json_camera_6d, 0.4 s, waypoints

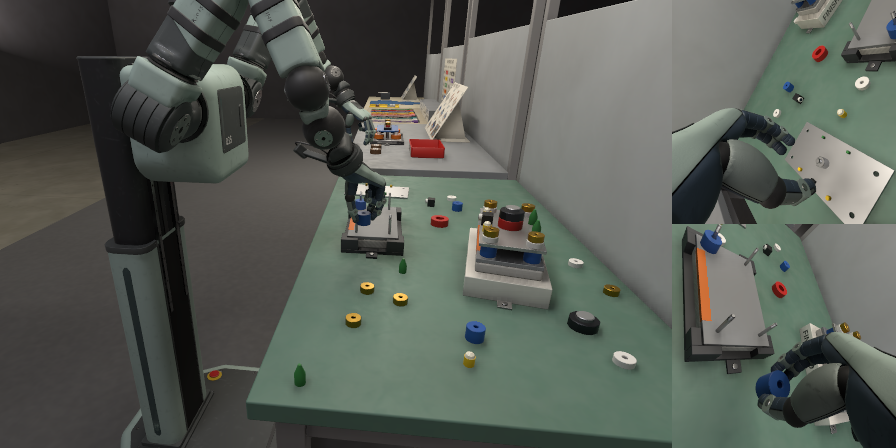R 52 -17 814, -1 93 37, 83 -20 52, 21, tips 13 23 104, 20 57 105, 5 56 105, -9 35 47. L 68 -253 1272, 0 93 36, -89 -16 43, 38, tips 13 -14 105, 20 -64 106, 5 -65 105, -8 -34 55. Base. Camera 1248, 1 -93 -37
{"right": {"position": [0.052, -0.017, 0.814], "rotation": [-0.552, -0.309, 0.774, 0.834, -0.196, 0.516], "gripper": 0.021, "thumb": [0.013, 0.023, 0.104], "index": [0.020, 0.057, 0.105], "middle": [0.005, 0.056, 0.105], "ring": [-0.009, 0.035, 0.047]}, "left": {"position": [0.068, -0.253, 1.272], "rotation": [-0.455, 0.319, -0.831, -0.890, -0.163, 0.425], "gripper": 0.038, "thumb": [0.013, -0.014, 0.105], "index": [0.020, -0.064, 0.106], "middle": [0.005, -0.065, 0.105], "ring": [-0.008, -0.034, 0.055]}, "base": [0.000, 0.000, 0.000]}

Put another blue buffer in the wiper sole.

{"right": {"position": [0.041, -0.054, 0.902], "rotation": [-0.586, -0.304, 0.751, 0.810, -0.217, 0.544], "gripper": 0.006, "thumb": [0.014, 0.035, 0.101], "index": [0.019, 0.050, 0.103], "middle": [0.005, 0.051, 0.103], "ring": [-0.009, 0.035, 0.048]}, "left": {"position": [0.069, -0.253, 1.272], "rotation": [-0.455, 0.320, -0.831, -0.890, -0.164, 0.425], "gripper": 0.039, "thumb": [0.013, -0.014, 0.105], "index": [0.020, -0.065, 0.106], "middle": [0.005, -0.064, 0.105], "ring": [-0.008, -0.034, 0.055]}, "base": [0.000, 0.000, 0.000]}
